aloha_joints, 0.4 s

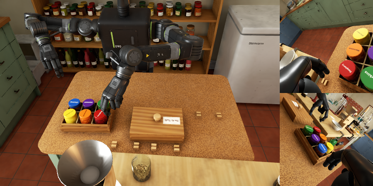R joints 45 97 -17 131 102 -52 7, 400 -282 993, 17 12 -98, 81 55 21, 63, tips 15 8 125, 24 85 126, 7 86 126, -10 40 66, -22 39 60. L joints 109 25 -84 82 82 -67 26, 609 34 982, 0 0 -100, -83 55 0, 58, tips 15 -11 125, 24 -84 125, 6 -83 125, -10 -40 66, -22 -39 59. Torso joints 191. Base. Camera 1209 225 1590, -75 -10 -66, -11 99 -3
[1.896, 0.443, -1.475, 1.430, 1.430, -1.167, 0.450, 0.60, 0.015, -0.011, 0.125, 0.024, -0.084, 0.125, 0.006, -0.083, 0.125, -0.010, -0.040, 0.066, -0.022, -0.039, 0.059, 0.789, 1.688, -0.301, 2.292, 1.775, -0.905, 0.129, 0.65, 0.015, 0.008, 0.125, 0.024, 0.085, 0.126, 0.007, 0.086, 0.126, -0.010, 0.040, 0.066, -0.022, 0.039, 0.060, 0.191, 0.000, 0.000, 0.000]

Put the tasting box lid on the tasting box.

[1.890, 0.590, -1.456, 1.502, 1.431, -1.199, 0.438, 0.56, 0.015, -0.012, 0.124, 0.024, -0.081, 0.125, 0.006, -0.081, 0.125, -0.010, -0.040, 0.067, -0.021, -0.039, 0.059, 0.789, 1.689, -0.303, 2.291, 1.775, -0.904, 0.127, 0.65, 0.015, 0.008, 0.125, 0.024, 0.085, 0.126, 0.007, 0.086, 0.126, -0.010, 0.040, 0.065, -0.021, 0.039, 0.060, 0.191, 0.000, 0.000, 0.000]
